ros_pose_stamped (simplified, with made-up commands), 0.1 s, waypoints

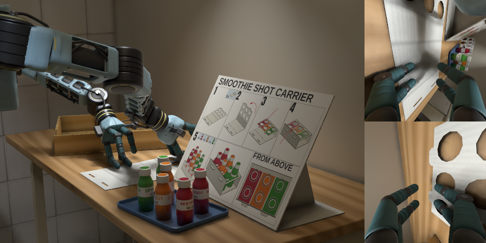R 647 44 39, 79 2 -62, -62 -1 -79, 30, tips 19 -20 131, 19 25 132, -19 25 132, -19 -20 131. L 434 65 35, 2 -80 -61, 0 -61 80, 42, tips 19 31 131, 19 -28 131, -19 -27 131, -19 31 131. Base. Camera -201 -1397 471, 48 85 -21, 87 -49 -3
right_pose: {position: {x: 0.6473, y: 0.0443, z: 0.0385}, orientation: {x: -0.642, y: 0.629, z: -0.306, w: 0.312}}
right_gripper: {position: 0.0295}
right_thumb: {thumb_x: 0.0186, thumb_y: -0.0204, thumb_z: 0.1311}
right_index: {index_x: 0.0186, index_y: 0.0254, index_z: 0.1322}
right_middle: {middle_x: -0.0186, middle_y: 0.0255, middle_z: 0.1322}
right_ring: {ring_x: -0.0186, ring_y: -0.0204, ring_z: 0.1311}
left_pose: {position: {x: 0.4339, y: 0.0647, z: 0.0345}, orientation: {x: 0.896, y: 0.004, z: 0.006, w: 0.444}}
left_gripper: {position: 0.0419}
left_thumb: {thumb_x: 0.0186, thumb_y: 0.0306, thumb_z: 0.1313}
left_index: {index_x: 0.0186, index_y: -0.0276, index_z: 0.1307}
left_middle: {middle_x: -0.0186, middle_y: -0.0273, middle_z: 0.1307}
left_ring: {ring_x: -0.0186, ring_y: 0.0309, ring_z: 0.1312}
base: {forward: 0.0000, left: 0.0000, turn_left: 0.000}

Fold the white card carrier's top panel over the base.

right_pose: {position: {x: 0.6453, y: 0.0428, z: 0.0654}, orientation: {x: -0.636, y: 0.619, z: -0.322, w: 0.329}}
right_gripper: {position: 0.0144}
right_thumb: {thumb_x: 0.0186, thumb_y: -0.0208, thumb_z: 0.1307}
right_index: {index_x: 0.0186, index_y: 0.0184, index_z: 0.1312}
right_middle: {middle_x: -0.0186, middle_y: 0.0185, middle_z: 0.1312}
right_ring: {ring_x: -0.0186, ring_y: -0.0209, ring_z: 0.1308}
left_pose: {position: {x: 0.4334, y: 0.0639, z: 0.0282}, orientation: {x: 0.895, y: 0.008, z: 0.003, w: 0.447}}
left_gripper: {position: 0.0637}
left_thumb: {thumb_x: 0.0186, thumb_y: 0.0308, thumb_z: 0.1313}
left_index: {index_x: 0.0186, index_y: -0.0496, index_z: 0.1317}
left_middle: {middle_x: -0.0186, middle_y: -0.0503, middle_z: 0.1317}
left_ring: {ring_x: -0.0186, ring_y: 0.0307, ring_z: 0.1315}
base: {forward: 0.0001, left: 0.0000, turn_left: 0.000}
